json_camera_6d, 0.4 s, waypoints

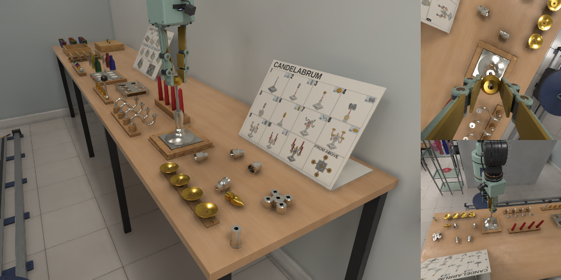R -112 -207 994, 2 89 45, -69 34 -64, 40. Base. Camera 507, -2 -89 -45
{"arm": {"position": [-0.112, -0.207, 0.994], "rotation": [0.724, 0.301, -0.621, -0.690, 0.338, -0.640], "gripper": 0.040}, "base": [0.000, 0.000, 0.000]}

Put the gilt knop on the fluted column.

{"arm": {"position": [-0.111, -0.148, 1.024], "rotation": [0.724, 0.299, -0.621, -0.689, 0.342, -0.639], "gripper": 0.001}, "base": [0.000, 0.000, 0.000]}
